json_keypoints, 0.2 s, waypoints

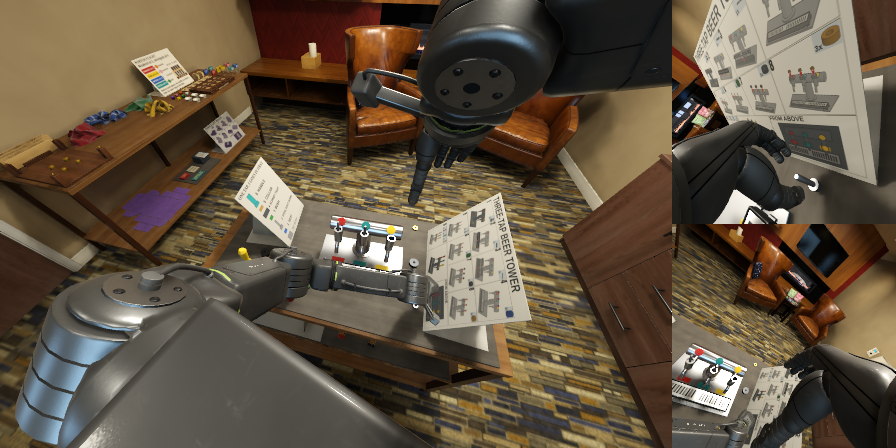R 407 55 570, 0 0 -100, 100 0 0, 81, tips 13 -10 103, 18 89 104, 3 90 105, -11 90 102, -24 88 86. L 489 -62 89, 0 0 -100, -91 41 0, 37, tips 12 -14 104, 19 -64 106, 5 -64 106, -8 -34 55, -18 -33 50. Base. Camera 121 38 774, 56 32 -77, 49 -87 0
{"right": {"points": [407.6, 55.3, 689.6, 357.0, 55.2, 569.7, 457.6, 55.1, 569.4], "thumb": [12.5, -10.4, 103.3], "index": [17.8, 89.0, 104.3], "middle": [3.3, 89.6, 105.3], "ring": [-10.5, 89.9, 102.2], "little": [-23.6, 87.9, 85.8]}, "left": {"points": [488.9, -61.5, 208.7, 462.5, -50.4, 88.8, 514.6, -73.6, 88.7], "thumb": [12.3, -14.4, 104.5], "index": [19.5, -64.1, 105.5], "middle": [5.4, -64.0, 105.6], "ring": [-8.0, -34.1, 55.1], "little": [-17.8, -32.7, 50.1]}, "base": [0.0, 0.0, 0.000]}

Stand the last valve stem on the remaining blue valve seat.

{"right": {"points": [407.7, 55.3, 689.3, 357.1, 55.3, 569.4, 457.7, 55.2, 569.2]}, "left": {"points": [486.4, -61.5, 185.0, 460.3, -49.7, 64.9, 513.5, -72.9, 65.1], "thumb": [12.3, -13.4, 104.8], "index": [19.7, -64.8, 105.4], "middle": [4.9, -64.1, 105.7], "little": [-17.7, -32.7, 50.2]}, "base": [0.0, 0.1, 0.000]}
